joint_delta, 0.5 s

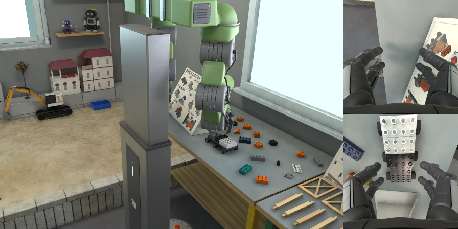R joints -44 -25 54 77 130 134 -5, 330 46 79, 0 1 -100, -100 1 0, 78, tips 18 -47 147, 18 47 148, -18 47 148, -18 -46 147. L joints 64 -29 69 61 136 125 -107, 238 523 79, 0 0 -100, 100 2 0, 72, tips 18 44 147, 18 -44 146, -18 -43 147, -18 43 147. Torso joints 776. Base. Camera -620 -1074 798, 47 79 -40, 86 -50 2

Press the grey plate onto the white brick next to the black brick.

R500500500500500500500549t500472499i500527499m500527499r500473499 L500500500500500500500499t500500500i500500500m500500500r500500500 B500500500
